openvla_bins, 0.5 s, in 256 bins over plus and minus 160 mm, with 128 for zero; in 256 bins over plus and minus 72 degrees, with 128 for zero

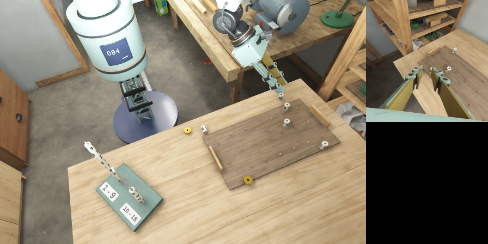R 384 -150 906, 68 62 38, -42 76 -49, 31. Camera 805, -12 -57 -81

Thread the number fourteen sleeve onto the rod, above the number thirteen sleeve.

148 129 149 127 127 126 46
